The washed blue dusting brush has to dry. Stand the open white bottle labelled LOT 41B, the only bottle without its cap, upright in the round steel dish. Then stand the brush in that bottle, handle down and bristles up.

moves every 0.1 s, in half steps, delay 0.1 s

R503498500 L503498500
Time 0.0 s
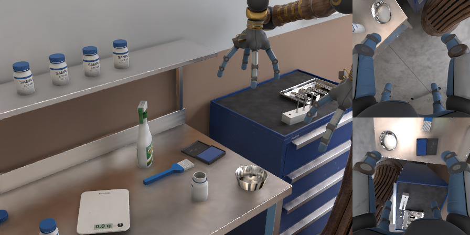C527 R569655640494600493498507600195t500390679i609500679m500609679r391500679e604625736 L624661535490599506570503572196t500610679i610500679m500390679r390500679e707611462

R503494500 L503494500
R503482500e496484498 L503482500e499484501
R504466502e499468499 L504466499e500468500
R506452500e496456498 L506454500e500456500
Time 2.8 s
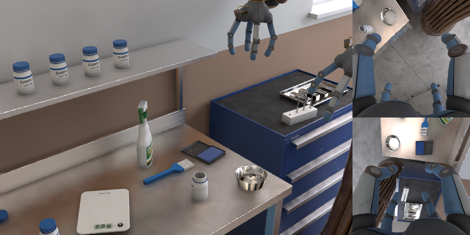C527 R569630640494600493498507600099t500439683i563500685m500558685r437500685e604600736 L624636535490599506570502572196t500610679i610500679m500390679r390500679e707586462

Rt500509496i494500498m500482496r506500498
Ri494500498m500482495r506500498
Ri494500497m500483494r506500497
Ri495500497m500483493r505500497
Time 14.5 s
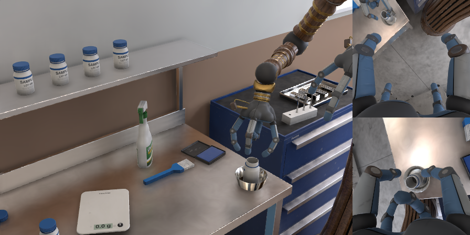C527 R567706589480589459538546580004t500450679i549500679m500474614r450500679e630646710 L624636535490599506570502572196t500610679i610500679m500390679r390500679e706586462

R414474540499514501500
R408486539499518501500
R407494538500520503500
R408504537498520504500
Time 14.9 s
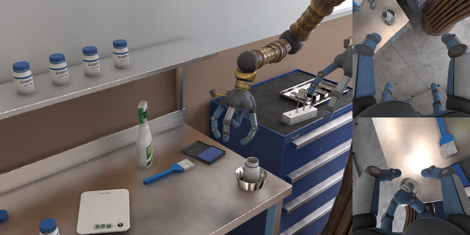C527 R547699598477589460545546577004t500450679i550500679m500474614r450500679e625645710 L624636535490599506570502572196t500610679i610500679m500390679r390500679e706586462

R408514537498520504500
R410524535498522504500
R411534534498522504500
R418548530498520504500
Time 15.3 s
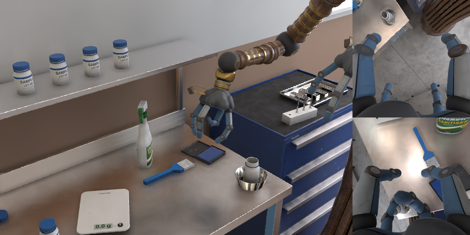C527 R526702605470588463555547568004t500450679i550500679m500474614r450500679e621646705 L624636535490599506570503572196t500610679i610500679m500390679r390500679e707586462

R426560523498520504500
R439572514498520504500
R454580507500520503500e492524450
R470576500501516504500e497524450
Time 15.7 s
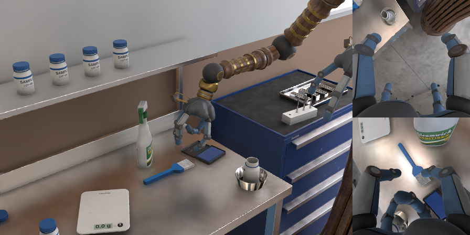C527 R509715611465587466565549559004t500450679i550500679m500474614r450500679e616648699 L624636535490599506570503572196t500610679i610500679m500390679r390500679e707586462

R482564495501510504500e498518460
R493546493500506503500
R497528494
R500510497
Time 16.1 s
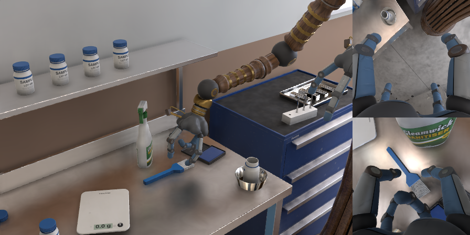C527 R503729610462587469569549553004t500450679i550500679m500474614r450500679e615652691 L624636535490599506570502572196t500610679i610500679m500390679r390500679e707586462

hold
hold
hold
R501506499
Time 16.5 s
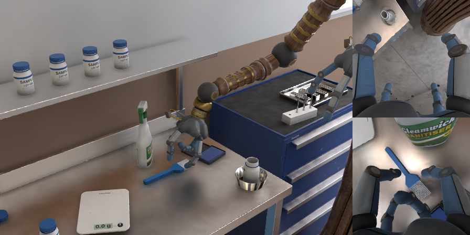C527 R503731610461587470569550553004t500450679i550500679m500474614r450500679e615652690 L624636535490599506570502572196t500610679i610500679m500390679r390500679e707586462

R499514496
R497520494
R497522494
R499518496
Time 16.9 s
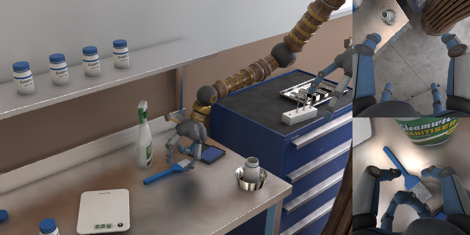C527 R502735609461587470569549553004t500450679i550500679m500474614r450500679e614652689 L624636535490599506570502572196t500610679i610500679m500390679r390500679e707586462

R500512497
R501504499
R503500500
hold
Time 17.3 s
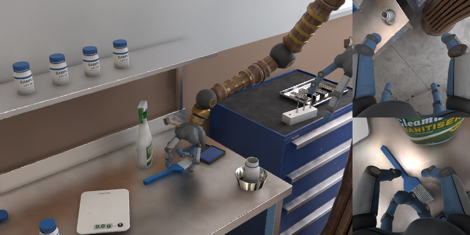C527 R501737608461587470569550553004t500450679i550500679m500474614r450500679e613652687 L624636535490599506570502572196t500610679i610500679m500390679r390500679e707586462

hold
Ri493500502r507500502
hold
Ri493500502r507500502
Ri492500501r508500501
Ri492500501r508500501
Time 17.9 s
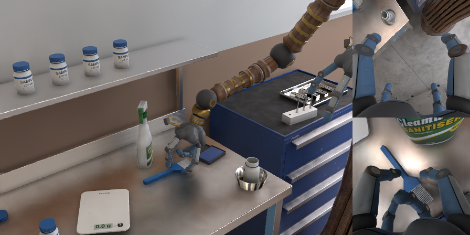C527 R501738608461587470569550553004t500450679i543500681m500474614r457500681e613652687 L624636535490599506570502572196t500610679i610500679m500390679r390500679e707586462

Ri492500501r509500500
Ri492500501r511500499
Ri492501500r512500497
Ri490501499r513500497
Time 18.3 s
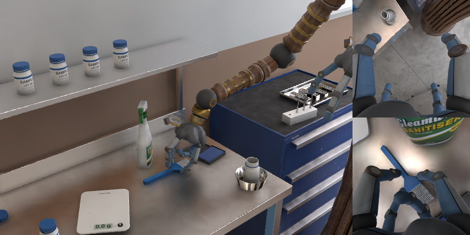C527 R501737608461587470569550553004t500450679i535499683m500474614r466500682e613652687 L624636535490599506570502572196t500610679i610500679m500390679r390500679e707586462

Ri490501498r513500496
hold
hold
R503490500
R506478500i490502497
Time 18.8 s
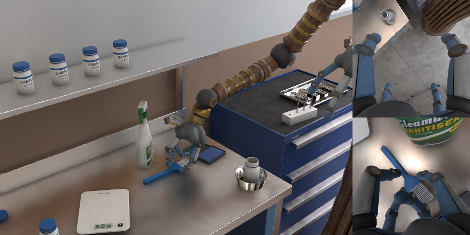C527 R501737608460587470569550553004t500450679i535499684m500474614r468500683e613652687 L624636535490599506570502572196t500610679i610500679m500390679r390500679e706586462

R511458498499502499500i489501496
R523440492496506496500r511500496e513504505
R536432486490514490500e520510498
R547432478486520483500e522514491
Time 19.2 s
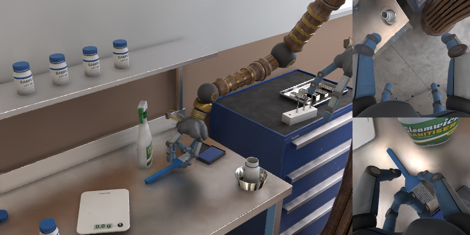C527 R503729608461587470571549551004t500450679i536501685m500474614r469500682e615653689 L624636535490599506570502572196t500610679i610500679m500390679r390500679e707586462

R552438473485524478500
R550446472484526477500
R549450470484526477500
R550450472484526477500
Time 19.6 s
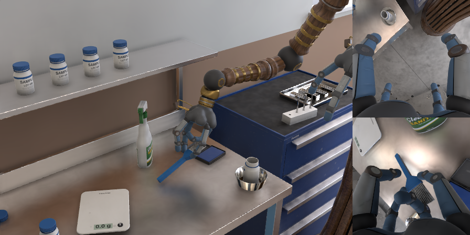C527 R514716602468588466585543532004t500450679i535501685m500474614r469500682e622656687 L624636535490599506570502572196t500610679i610500679m500390679r390500679e707586462

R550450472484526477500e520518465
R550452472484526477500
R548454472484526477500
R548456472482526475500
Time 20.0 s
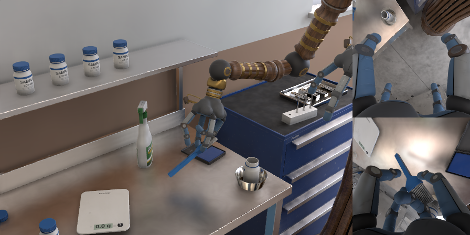C527 R524706596476589461595530510004t500450679i535501685m500474614r469500682e628660680 L624636535490599506570502572196t500610679i610500679m500390679r390500679e706586462

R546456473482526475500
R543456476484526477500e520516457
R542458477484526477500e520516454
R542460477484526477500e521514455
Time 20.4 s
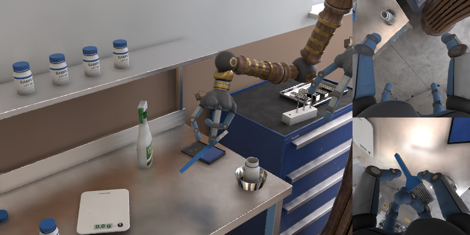C527 R533696590482587454598513487004t500450679i535501685m500474614r469500682e633664672 L624636535490599506570502572196t500610679i610500679m500390679r390500679e706586462

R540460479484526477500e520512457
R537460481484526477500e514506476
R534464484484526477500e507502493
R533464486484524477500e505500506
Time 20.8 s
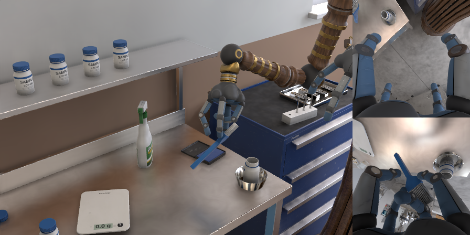C527 R541687585487583446594494467004t500450679i535501685m500474614r469500682e639667664 L624636535490599506570502572196t500610679i610500679m500390679r390500679e706586462

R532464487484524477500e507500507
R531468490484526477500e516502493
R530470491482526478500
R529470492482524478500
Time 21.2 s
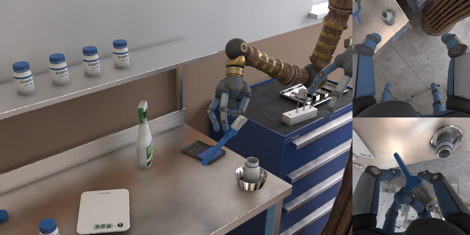C527 R547680582489578439583473451004t500450679i536501685m500474614r469500682e642667664 L624636535490599506570502572196t500610679i610500679m500390679r390500679e706586462

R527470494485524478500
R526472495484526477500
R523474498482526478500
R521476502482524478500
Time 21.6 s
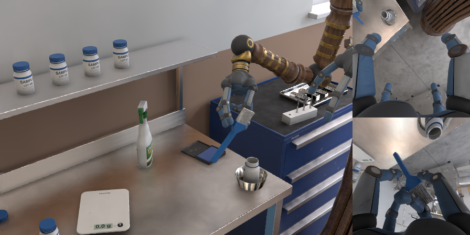C527 R553673580489572432566454440004t500450679i535501685m500474614r469500682e647667667 L624636535490599506570502572196t500610679i610500679m500390679r390500679e706586462

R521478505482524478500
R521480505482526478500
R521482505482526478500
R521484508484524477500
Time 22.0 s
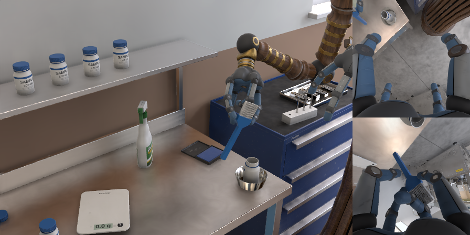C527 R557669580486565425544437436004t500450679i535501685m500474614r469500682e652666675 L624636535490599506570502572196t500610679i610500679m500390679r390500679e706586462

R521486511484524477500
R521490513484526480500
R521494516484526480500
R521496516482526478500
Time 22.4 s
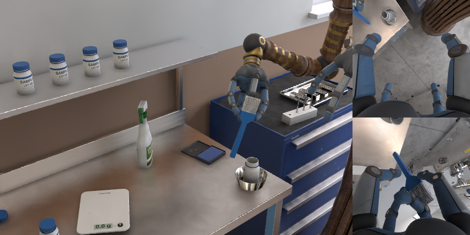C527 R560666582482559421519424439004t500450679i535501685m500474614r469500682e659663683 L624636535490599506570502572196t500610679i610500679m500390679r390500679e706586462

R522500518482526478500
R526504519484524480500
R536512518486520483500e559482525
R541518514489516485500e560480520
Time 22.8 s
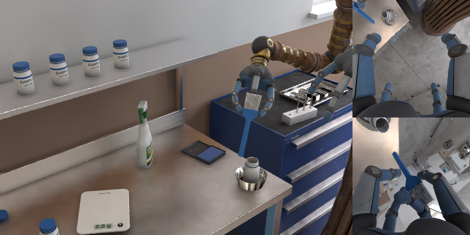C527 R564666586475552419495415447004t500450679i535501685m500474614r469500682e671659690 L624636535490599506570502572196t500610679i610500679m500390679r390500679e706586462

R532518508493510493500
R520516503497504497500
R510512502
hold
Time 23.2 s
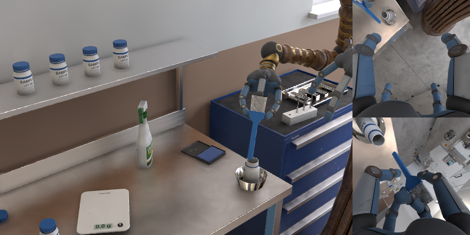C527 R571670588471550418484413453004t500450679i535501685m500474614r469500682e681655695 L624636535490599506570502572196t500610679i610500679m500390679r390500679e706586462

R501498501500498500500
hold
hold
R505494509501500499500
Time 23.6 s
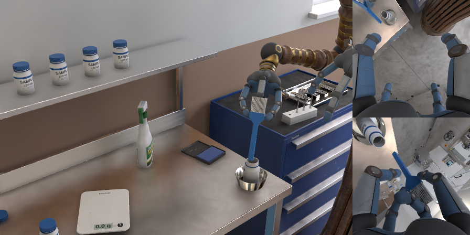C527 R571670588472550418484413453004t500450679i535501685m500474614r469500682e681655695 L624636535490599506570502572196t500610679i610500679m500390679r390500679e706586462

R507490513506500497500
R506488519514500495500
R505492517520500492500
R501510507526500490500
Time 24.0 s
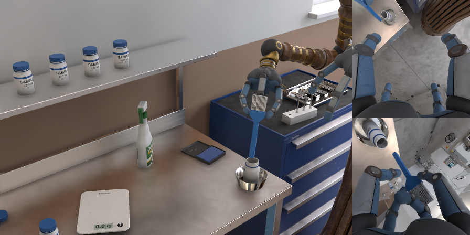C527 R572669591473555421482416448004t500450679i535501685m500474614r469500682e680656695 L624636535490599506570503572196t500610679i610500679m500390679r390500679e706586462

R497532494527500488500
R495542486524500491500
R494544481519500494500
R498546489511500498500
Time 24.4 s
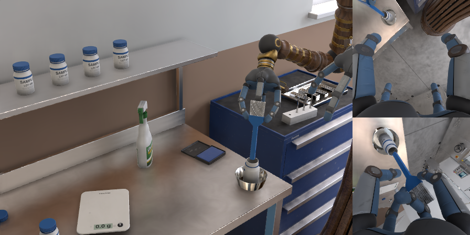C527 R571675591478570432476429434004t500450679i535501685m500474614r469500682e671660689 L624636535490599506570502572196t500610679i610500679m500390679r390500679e706586462

R503548497504500499500
R504546502e502496511
R504544502e502496511
R501538501e503498506
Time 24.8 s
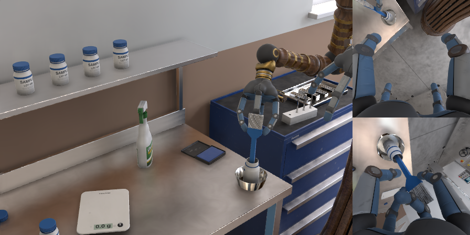C527 R570686589479574436475432431004t500450679i535501685m500474614r469500682e670660689 L624636535490599506570502572196t500610679i610500679m500390679r390500679e706586462

R501530501
R503524500
R503518500
R503512500
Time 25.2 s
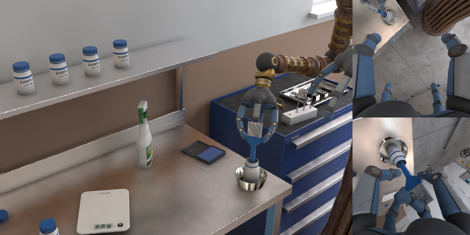C527 R570694589479574436475432431004t500450679i535501685m500474614r469500682e671659690 L624636535490599506570502572196t500610679i610500679m500390679r390500679e706586462

R503510503
R503506503
hold
hold
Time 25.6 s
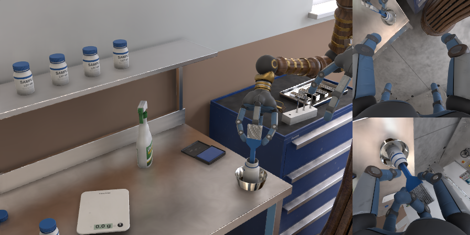C527 R570696589479573435475432431004t500450679i535502685m500474614r469501682e672659691 L624636535490599506570502572196t500610679i610500679m500390679r390500679e706586462

hold
Ri508500499r492500499
hold
Ri508499499
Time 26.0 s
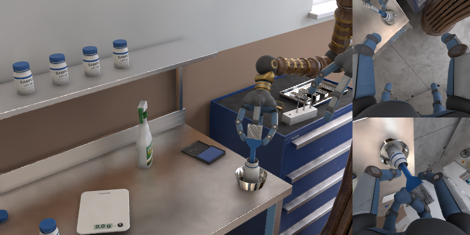C527 R570696589479574436475432431004t500450679i538502684m500474614r466501681e672659691 L624636535490599506570502572196t500610679i610500679m500390679r390500679e706586462

Ri508499499r492499499
Ri508498499r492499499
Ri507499498r492499498
Ri507499498r492499499
